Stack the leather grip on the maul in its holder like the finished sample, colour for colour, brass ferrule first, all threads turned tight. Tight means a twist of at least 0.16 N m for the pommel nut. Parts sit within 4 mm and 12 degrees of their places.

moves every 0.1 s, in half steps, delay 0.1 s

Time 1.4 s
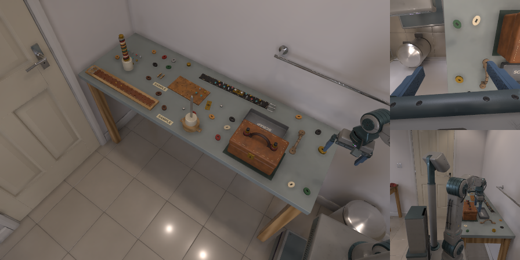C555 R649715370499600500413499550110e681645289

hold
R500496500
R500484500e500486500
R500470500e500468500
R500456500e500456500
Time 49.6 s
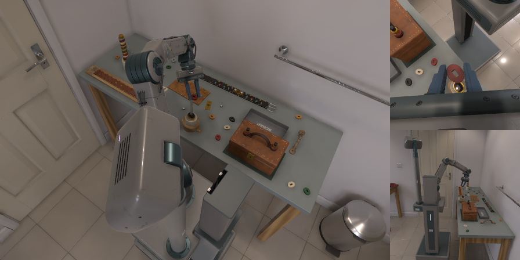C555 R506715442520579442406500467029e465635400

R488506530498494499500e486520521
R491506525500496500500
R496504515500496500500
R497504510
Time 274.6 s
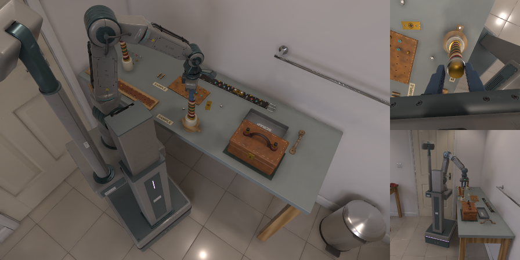C555 R503721451500600500483500401035e433616424

hold
hold
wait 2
R500502500500514500500
R500504500500534500500
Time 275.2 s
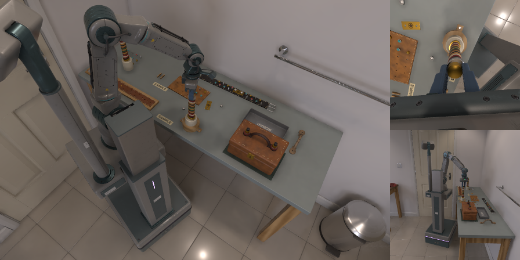C555 R503720451500600500483500401024e433616424

R499504502500566500500
R499504502500594500500
R499504502500610500500
R500504500500614500500
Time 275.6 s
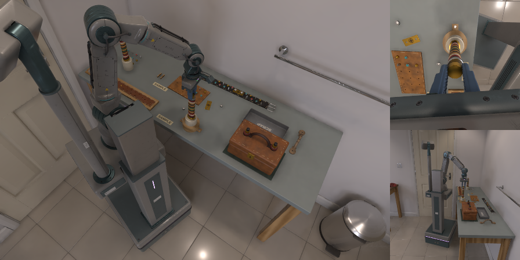C555 R503721451500600500444500417024e433616425

R499504502500614500500
R499504502498614499500
R499504502498614499500
R499504502500614500500e502500499
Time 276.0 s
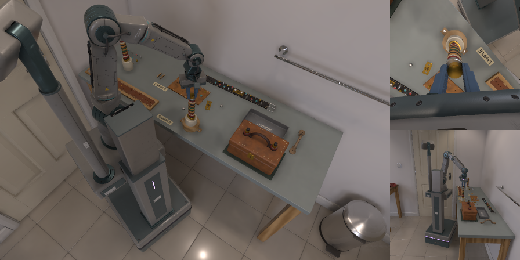C555 R503721450500600500402500482024e432616425

R500504500501614498500
R500504500499616498500
R501504502498616499500
R501504502498614499500
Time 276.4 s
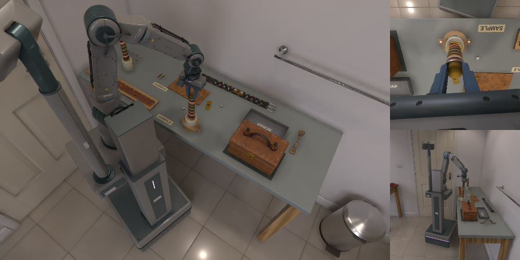C555 R503721450500600500419500558024e432616425

R500504500499614498500
R500504500499610498500
R505508503498584499500
R511510505498560499500
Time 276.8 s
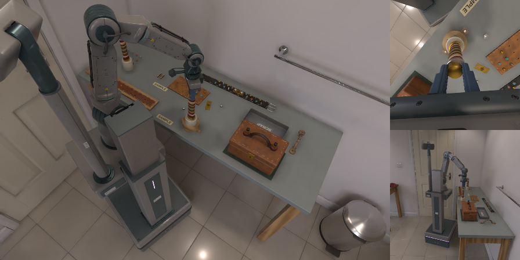C555 R503721451500600500485500599024e432616426

R509510505499562498500
R505512503501578498500
R501512502501590498500
R501512502501592498500
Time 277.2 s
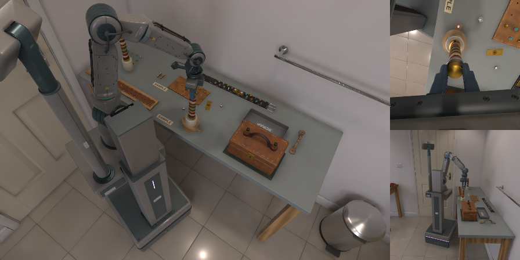C555 R504721451500600500532501595024e433616428

R501512502501592498500
R503510503501588498500
R503510503501560498500
hold
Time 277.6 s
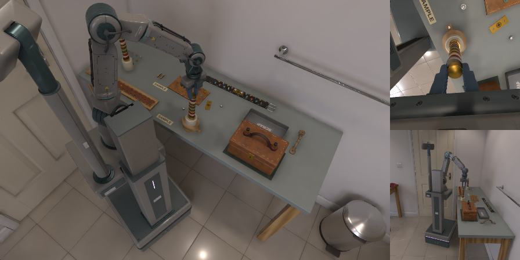C555 R504721451499600500581501558024e433617429

hold
hold
R501510502501512498500
R501510502501518498500
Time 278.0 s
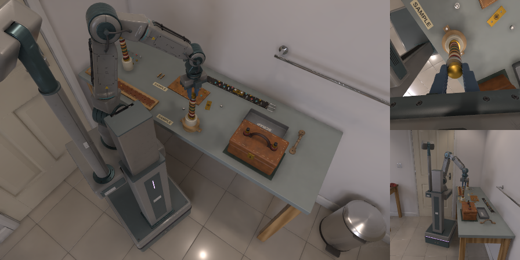C555 R504721451499600500587501549024e433617430

R501510502501516498500
hold
hold
R498506499501500498500
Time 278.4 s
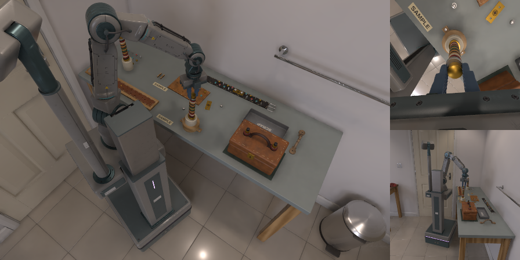C555 R504721451500600499591501542024e432617430

R495502497501498498522
R495500497
R496500499500498500500
hold
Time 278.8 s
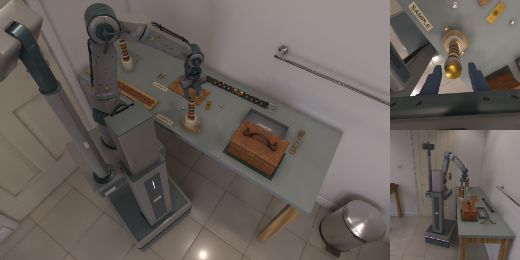C555 R503721451500600500590500543046e432616428

R500498500
R500480500
R498460499
R491444495
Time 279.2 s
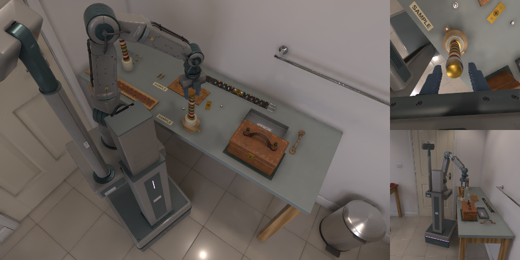C555 R503719451500600500590500543046e431616427

R481436493
R470432488
R463434484
R465448484e469500440
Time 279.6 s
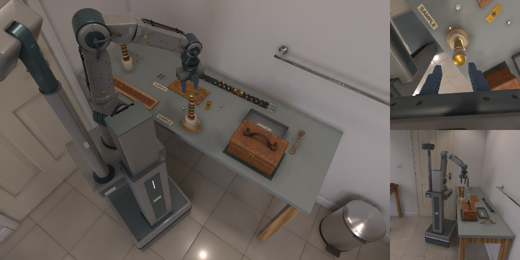C555 R500707449500600500590500543046e425615415

R474464489
R487482494
R496494499
hold
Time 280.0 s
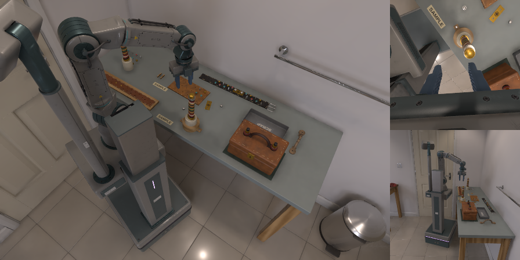C555 R494698447501600500590500543046e420615406

hold
hold
hold
hold
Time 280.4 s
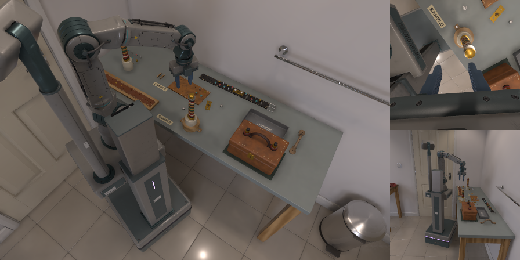C555 R494698447500600499590500543046e420615406

hold
hold
hold
hold
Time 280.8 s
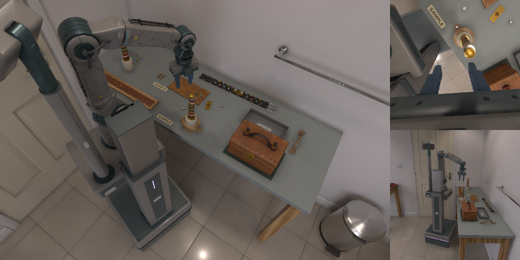C555 R494698447500600499590500543046e420615406

hold
hold
hold
hold
